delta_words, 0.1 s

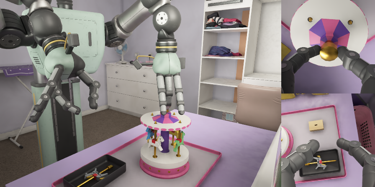R -128 130 441, 48 77 -43, -68 1 -74, 26, tips 0 -23 145, 23 100 131, 0 21 147, -23 99 132. L 74 165 583, 1 100 -1, -7 1 100, 22, tips 0 22 144, 23 -92 138, 0 -18 145, -23 -91 138. Camera 373, 0 23 97, 100 0 0

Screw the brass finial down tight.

R right 0t500500500i500503497m500500500r500504497 L left 1 down 1 near 1 cw 28 close 15t500478491i500507504m500529486r500504502
